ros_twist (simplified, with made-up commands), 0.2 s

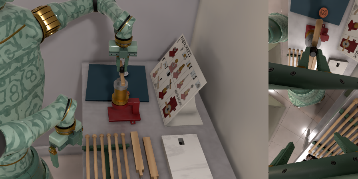R 348 14 148, 0 0 -100, 0 100 0, 110. L 300 409 267, 0 0 -100, 80 61 0, 19. Base. Camera 884 -502 1039, -38 67 -63, 84 54 7

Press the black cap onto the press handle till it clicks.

right_twist: {linear: {x: 0.000, y: 0.000, z: 0.000}, angular: {x: 0.00, y: 0.00, z: 0.00}}
right_gripper: {position: 0.110}
left_twist: {linear: {x: -0.001, y: -0.002, z: 0.002}, angular: {x: 0.00, y: 0.00, z: 0.00}}
left_gripper: {position: 0.000}
cmd_vel: {linear: {x: 0.000, y: 0.000}, angular: {z: 0.00}}
